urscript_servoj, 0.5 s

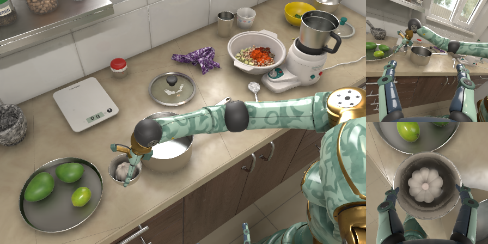R joints 69 9 -51 62 -139 84 -66, 563 -36 101, 40 10 -91, 23 -97 0, 83, tips 0 -47 97, 0 47 96. L joints -7 37 30 141 -71 62 -112, 293 160 245, 48 -87 -7, -85 -49 21, 83, tips 0 50 96, 0 -49 97. Torso joints 445. Camera 329 394 875, 11 -62 -78, -98 -18 0
servoj([1.1987, 0.1578, -0.8825, 1.0813, -2.4294, 1.4655, -1.1492]) # right
rq_move(0) # right
set_thumb([0.000, -0.047, 0.097]) # right
set_index([0.000, 0.047, 0.096]) # right
servoj([-0.1259, 0.6483, 0.5306, 2.4556, -1.2450, 1.0881, -1.9467]) # left
rq_move(0) # left
set_thumb([0.000, 0.050, 0.096]) # left
set_index([0.000, -0.049, 0.097]) # left
set_torso([0.445])

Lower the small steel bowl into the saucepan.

servoj([1.1709, 0.4230, -0.7546, 1.4967, -2.3387, 1.7386, -1.0521]) # right
rq_move(45) # right
set_thumb([0.000, -0.031, 0.100]) # right
set_index([0.000, 0.020, 0.100]) # right
servoj([-0.1244, 0.6498, 0.5313, 2.4563, -1.2446, 1.0877, -1.9441]) # left
